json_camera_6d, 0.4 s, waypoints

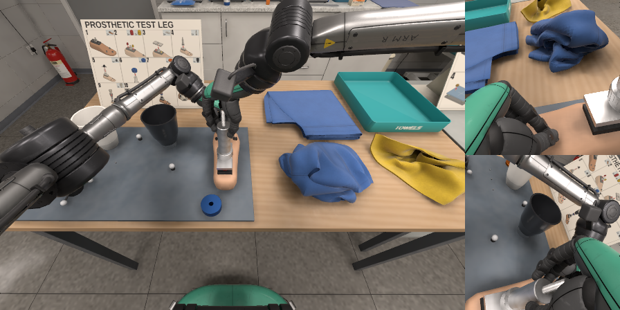R -20 -59 409, 1 64 77, -77 -48 41, 25, tips 16 26 125, 24 66 126, 7 67 126, -10 40 66, -21 39 60. L -25 -53 571, 9 92 39, -98 14 -10, 0, tips 23 -44 124, 16 -52 126, 6 -44 65, -10 -43 58, -22 -41 52. Base. Head 0 42. Camera 1267, 0 -64 -77
{"right": {"position": [-0.020, -0.059, 0.409], "rotation": [-0.636, 0.597, -0.489, -0.771, -0.484, 0.413], "gripper": 0.025, "thumb": [0.016, 0.026, 0.125], "index": [0.024, 0.066, 0.126], "middle": [0.007, 0.067, 0.126], "ring": [-0.010, 0.040, 0.066], "little": [-0.021, 0.039, 0.060]}, "left": {"position": [-0.025, -0.053, 0.571], "rotation": [0.151, 0.372, -0.916, -0.984, 0.141, -0.105], "gripper": 0.000, "thumb": [0.023, -0.044, 0.124], "index": [0.016, -0.052, 0.126], "middle": [0.006, -0.044, 0.065], "ring": [-0.010, -0.043, 0.058], "little": [-0.022, -0.041, 0.052]}, "base": [0.000, 0.000, 0.000], "head": [0.000, 0.732]}

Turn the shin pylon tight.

{"right": {"position": [-0.020, -0.059, 0.410], "rotation": [-0.968, 0.196, -0.159, -0.253, -0.739, 0.625], "gripper": 0.008, "thumb": [0.017, 0.046, 0.118], "index": [0.023, 0.055, 0.122], "middle": [0.005, 0.057, 0.121], "ring": [-0.010, 0.040, 0.063], "little": [-0.020, 0.040, 0.056]}, "left": {"position": [-0.026, -0.046, 0.579], "rotation": [0.154, 0.371, -0.916, -0.984, 0.136, -0.110], "gripper": 0.000, "thumb": [0.016, -0.050, 0.122], "index": [0.017, -0.043, 0.123], "middle": [0.006, -0.044, 0.065], "ring": [-0.010, -0.043, 0.057], "little": [-0.022, -0.041, 0.052]}, "base": [0.000, 0.000, 0.000], "head": [0.000, 0.732]}
